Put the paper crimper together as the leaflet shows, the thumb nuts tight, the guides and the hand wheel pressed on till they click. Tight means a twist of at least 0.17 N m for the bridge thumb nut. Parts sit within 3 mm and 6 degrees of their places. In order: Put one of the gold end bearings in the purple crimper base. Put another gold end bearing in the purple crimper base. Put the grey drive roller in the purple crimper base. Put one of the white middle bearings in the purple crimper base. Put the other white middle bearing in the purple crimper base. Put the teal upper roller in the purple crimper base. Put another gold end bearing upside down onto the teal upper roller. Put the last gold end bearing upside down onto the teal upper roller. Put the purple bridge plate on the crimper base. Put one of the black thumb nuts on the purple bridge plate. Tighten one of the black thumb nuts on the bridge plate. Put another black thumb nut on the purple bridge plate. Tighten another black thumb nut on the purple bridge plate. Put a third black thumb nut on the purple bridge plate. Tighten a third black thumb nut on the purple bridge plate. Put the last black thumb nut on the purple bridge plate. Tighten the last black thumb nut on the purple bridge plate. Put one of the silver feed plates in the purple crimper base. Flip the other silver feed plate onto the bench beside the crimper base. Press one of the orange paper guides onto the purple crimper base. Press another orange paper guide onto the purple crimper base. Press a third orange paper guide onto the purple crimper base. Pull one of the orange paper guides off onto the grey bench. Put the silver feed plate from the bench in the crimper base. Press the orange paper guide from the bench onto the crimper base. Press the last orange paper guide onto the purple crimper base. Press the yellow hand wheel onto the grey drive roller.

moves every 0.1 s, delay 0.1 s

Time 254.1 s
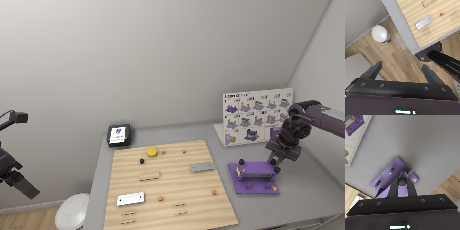C540 R612658356501600500571499430021e616558289 L403599302500600500589500455110e384513231

hold
hold
hold
R497499499500500501510
R497499499501500501507
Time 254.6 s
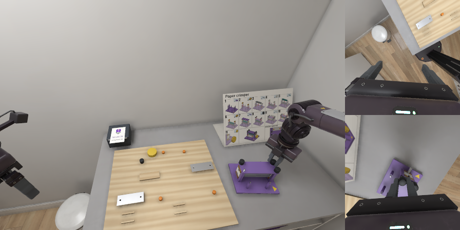C540 R612658356501600499556499417021e616558289 L403599302500600500589500455110e384513231

hold
R498499498500500500500
R500499498500487500500
R501498499500464500500
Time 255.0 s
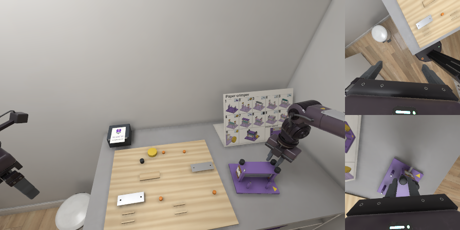C540 R612658356500600500558500419028e616558289 L403599302500600500589499455110e384513231

R501498499500447500500
R500499499500442500500
R500499499500442500500
R499498499500442500500
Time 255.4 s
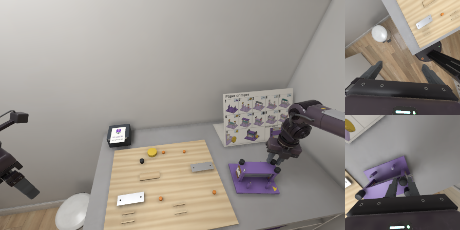C540 R612657357500600500599500483028e616558289 L403599302500600500589500455110e384512231

R499498499500441500500
R499499499500441500500
R499499498501442500500e499497502
R500499498501442500500
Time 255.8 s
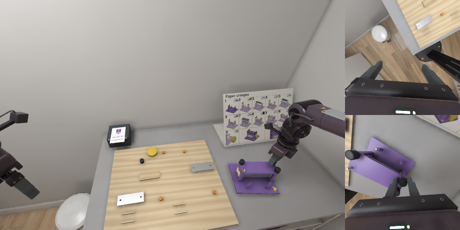C540 R612657357500600500575500566028e616558289 L403599302500600500589499455110e384513231

R500499498500441500500
R499499498500441499500
R499499499500442500500
R500499499500442500500
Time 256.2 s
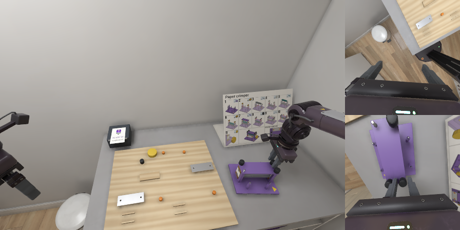C540 R612658357500600500496500600028e616558289 L403600302500600500589499455110e384513231

R500499499501442500500
R499498499501441500500
R499498498500441500500e498496504 Le502500503
R499499498500442500500
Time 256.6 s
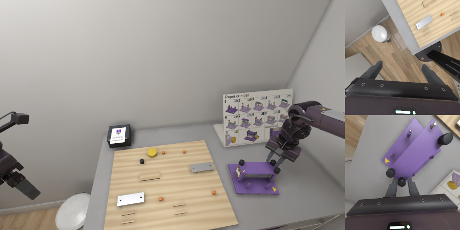C540 R612658357500600500420500560028e616558289 L403600302500600500589499455110e384513231

R499498499501442500500
R500499498500442500500
R500499499500441500500
R499499499500441500500
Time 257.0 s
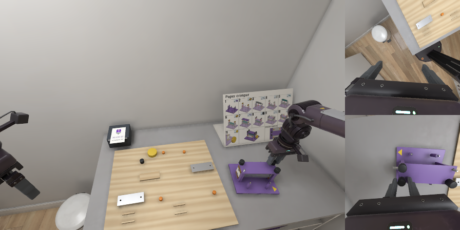C540 R612658357500600499403500476028e616556289 L403600302500600500589499455110e384512231

R499499499500455500484
R499499499500479500500
hold
hold
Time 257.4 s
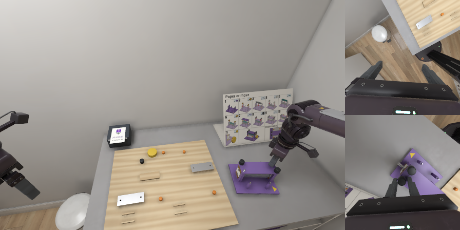C540 R612658357500600499428499430028e615556290 L403600302500600500589499455110e384512231

hold
hold
hold
hold
hold
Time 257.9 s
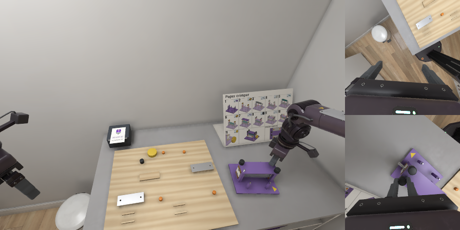C540 R612658357500600499428500431021e615556290 L403600302500600500589499455110e384512231

hold
R498498497500513500500
R498498497500536500500
R498498497500553500500e499499502
R498498497500558500500
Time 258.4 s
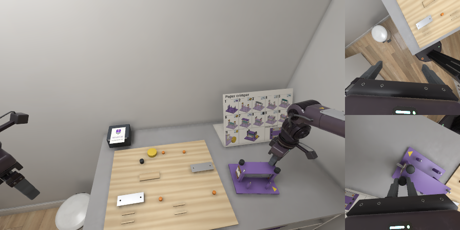C540 R612658357500600500413500450021e615557289 L403600302500600500589499455110e384513231

R498498497500559500500
R497498496500560500500
R497498496500559500500
R496498497500559500500
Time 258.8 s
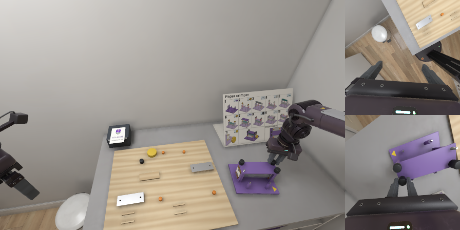C540 R612658357500600500407500536021e615557289 L403600302500600500589500455110e384513230

R496498497500559500500
R496498497500559501500
R495498497500559501500e498499504 Le502500504
R495498498500559501500e498498504
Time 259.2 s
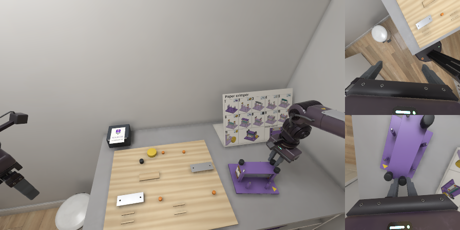C540 R613658357501600500469500595021e615558288 L403600302500600500589500455110e384513231

R495498498500559501500
R495498499500559501500
R495498499501559501500
R496498499501559501500
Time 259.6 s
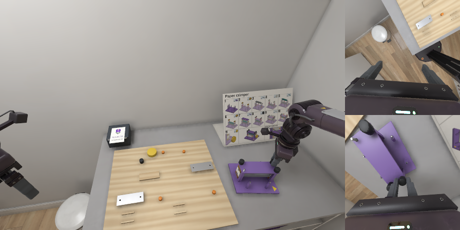C540 R613657356501600500555500584021e615557289 L403599302500600500589500455110e384512231

R496498500501559501500
R496498500501559501500
R496498500501559500500
R497498500501559500500
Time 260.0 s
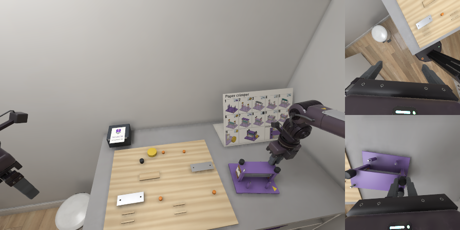C540 R613658356500600500599500510021e616558289 L403599302500600500589499455110e384512231

R497498500501559500500
R497498500501559500500e498500504
R498498500500546500500
R498498500500522500500
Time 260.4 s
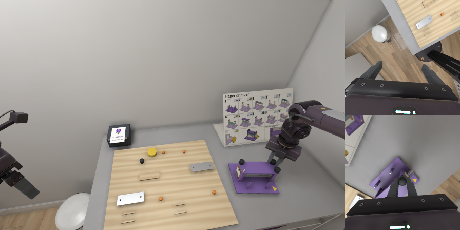C540 R612658356501600500571499429021e616559289 L403599302500600500589500455110e384512231

hold
hold
R498498500501500500510
R499498500501500500507
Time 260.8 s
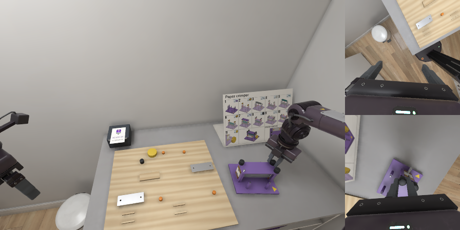C540 R612658356500600499556499417021e616559289 L403600302500600500589499455110e384513231

hold
hold
hold
R499499498
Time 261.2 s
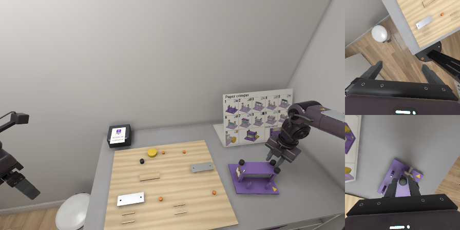C540 R612658357500600500556500417030e616559289 L403600302500600500589499455110e384513231

R500499498500496500500
R500499498500475500500
R500499498500454500500
R499499498500444500500
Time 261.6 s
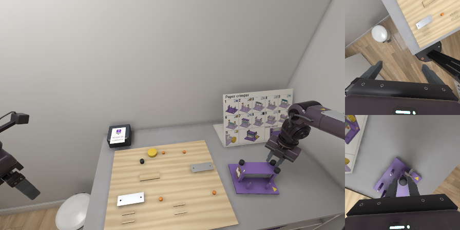C540 R612658357500600500575500434028e616559289 L403600302500600500589500455110e384513231

R499499499500442500500
R499499499500441500500
R500499499500441500500e499497503
R500499498500442500500
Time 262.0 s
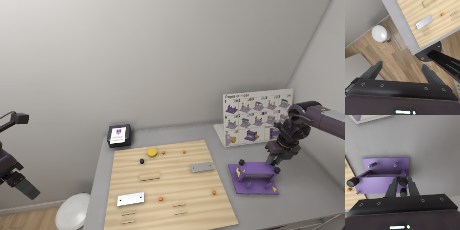C540 R612658357500600500599500516028e616559289 L403600302500600500589499455110e384512231

R499497499501442500500
R499499498500442500500
R499499498500441500500
R499499499500441500500
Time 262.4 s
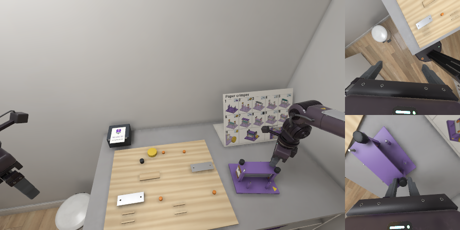C540 R612658357500600500550500587028e616557289 L403599302500600500589499455110e384512231

R500499499501442500500
R499499499501442500500e499496503
R500499498500442499500
R499498499500441499500
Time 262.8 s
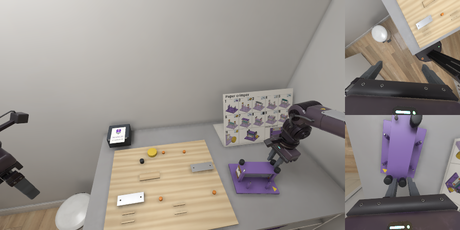C540 R612658357499600500464500593028e616557289 L403599302500600500589500455110e384513231

R499499498500442500500
R499498499500442501500
R500498499500442500500
R499499499501441500500
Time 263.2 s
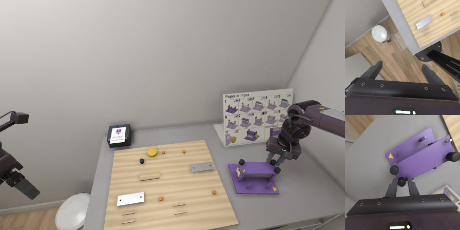C540 R612658357500600499405500531028e616557290 L403600302500600500589499455110e384512231

R499499498501441500500
R500499498500442500500e498497504
R500499499500446500484
R499498499500466500500
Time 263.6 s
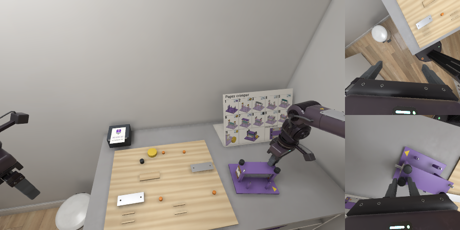C540 R612658357500600500416500446028e616557290 L403600302500600500589500455110e384513231

R499499498500488500500
hold
hold
hold
